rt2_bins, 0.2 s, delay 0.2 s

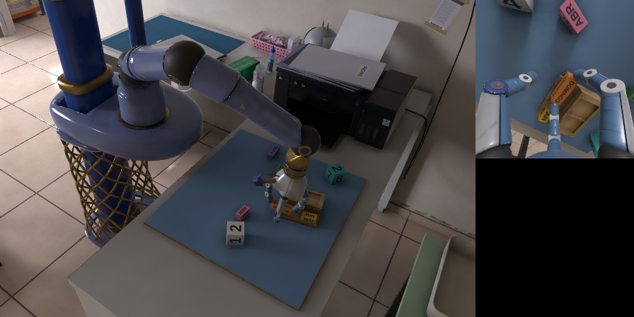R 576 -64 56, -11 -2 -99, -13 99 0, 66, tips 0 -39 146, 37 20 146, -37 20 146. Base. Camera 777 -775 872, -33 68 -66, 88 47 4

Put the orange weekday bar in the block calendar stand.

0 129 131 125 128 128 128 164 128 128 128 128 128 128 128 128 128 128 128 128
